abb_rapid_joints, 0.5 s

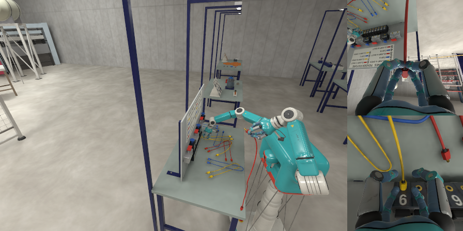R joints 64 74 -90 62 103 -49 -33, 527 -595 92, 24 -6 -97, 83 53 17, 45, tips 0 -28 123, 28 0 123, 0 30 123, -28 0 123. L joints 121 71 -47 97 109 -100 -6, 376 196 681, 60 -32 -73, -12 87 -48, 12, tips 0 9 121, 9 0 122, 0 -17 123, -17 0 123. Torso joints 482. Base. Camera 719 1002 1230, 9 -87 -48, -100 -9 -2
T_ROB_R: MoveAbsJ [64.5,74.3,-90.0,61.9,103.0,-49.4,-32.7], vmax, fine, tool0;
T_ROB_R: g_MoveTo 44.6;
T_ROB_R: Set_thumb [0.0,-28.4,123.4];
T_ROB_R: Set_index [28.2,0.0,123.2];
T_ROB_R: Set_middle [0.0,29.6,123.5];
T_ROB_R: Set_ring [-28.0,0.0,122.9];
T_ROB_L: MoveAbsJ [121.2,70.9,-46.5,97.4,108.8,-100.1,-5.5], vmax, fine, tool0;
T_ROB_L: g_MoveTo 12.3;
T_ROB_L: Set_thumb [0.0,8.9,120.9];
T_ROB_L: Set_index [9.2,0.0,121.6];
T_ROB_L: Set_middle [0.0,-16.8,122.7];
T_ROB_L: Set_ring [-16.8,0.0,122.6];
Set_torso [481.5];
Set_base [0.0,0.0,0.0];

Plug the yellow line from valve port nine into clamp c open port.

T_ROB_R: MoveAbsJ [66.6,84.1,-94.2,92.5,91.2,-43.3,-27.6], vmax, fine, tool0;
T_ROB_R: g_MoveTo 43.9;
T_ROB_R: Set_thumb [0.0,-28.5,123.4];
T_ROB_R: Set_index [28.9,0.0,123.1];
T_ROB_R: Set_middle [0.0,28.5,123.5];
T_ROB_R: Set_ring [-28.3,0.0,122.9];
T_ROB_L: MoveAbsJ [121.2,70.9,-46.6,97.5,108.8,-100.1,-5.5], vmax, fine, tool0;
T_ROB_L: g_MoveTo 0.0;
T_ROB_L: Set_thumb [0.0,-8.3,108.8];
T_ROB_L: Set_index [-18.5,0.0,99.6];
T_ROB_L: Set_middle [0.0,14.1,100.7];
T_ROB_L: Set_ring [14.3,0.0,100.6];
